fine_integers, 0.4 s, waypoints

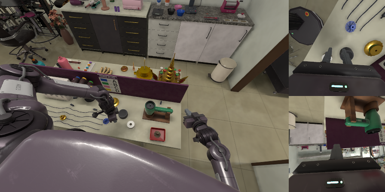R 511 -91 235, 75 44 -50, -51 86 0, 0. L 338 342 112, 0 0 -100, 72 70 -1, 32. Base. Camera 119 29 884, 51 21 -83, 38 -93 0
51143,-9063,23474,-5561,20342,3155,0,33792,34206,11184,-12238,-28906,102,3207,0,0,0

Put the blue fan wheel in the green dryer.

51162,-9075,23465,-5559,20343,3153,0,32637,42546,8980,-12218,-28904,52,3207,-9,-4,0
